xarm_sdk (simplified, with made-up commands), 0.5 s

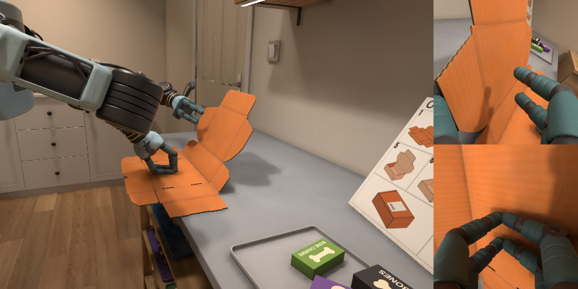R 459 -1 14, 61 0 -79, -79 0 -61, 0, tips 18 -9 131, 19 3 127, -19 3 127, -19 -8 132. L 591 100 142, 34 -90 -27, -82 -43 39, 47, tips 19 17 131, 19 -46 131, -19 -43 131, -19 20 131. Base. Camera 261 -812 335, 38 88 -28, 92 -39 3
right.set_servo_cartesian([458.8, -1.1, 13.7, -142.1, 0.1, -89.9])
right.set_gripper_position(0)
right.move_thumb(18.4, -9.0, 130.7)
right.move_index(18.6, 3.1, 126.7)
right.move_middle(-18.6, 3.2, 126.7)
right.move_ring(-18.6, -8.0, 131.7)
left.set_servo_cartesian([590.7, 99.5, 142.0, 124.5, -61.9, -10.3])
left.set_gripper_position(356)
left.move_thumb(18.7, 16.7, 130.9)
left.move_index(18.6, -46.4, 130.7)
left.move_middle(-18.6, -42.6, 130.9)
left.move_ring(-18.6, 19.7, 131.1)
base.move(0.0, 0.0, 0.0)

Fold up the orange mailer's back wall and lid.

right.set_servo_cartesian([458.6, -0.4, 9.0, -142.2, 0.1, -89.9])
right.move_thumb(18.3, -6.6, 129.8)
right.move_index(18.6, 7.5, 129.1)
right.move_middle(-18.6, 9.4, 128.7)
right.move_ring(-18.6, -2.3, 128.7)
left.set_servo_cartesian([521.2, 97.0, 151.6, 189.5, -75.0, -86.9])
left.set_gripper_position(294)
left.move_thumb(18.7, 9.1, 130.9)
left.move_index(18.6, -44.9, 131.5)
left.move_middle(-18.6, -42.0, 131.0)
left.move_ring(-18.6, 10.6, 131.1)
base.move(0.0, -0.1, 0.0)
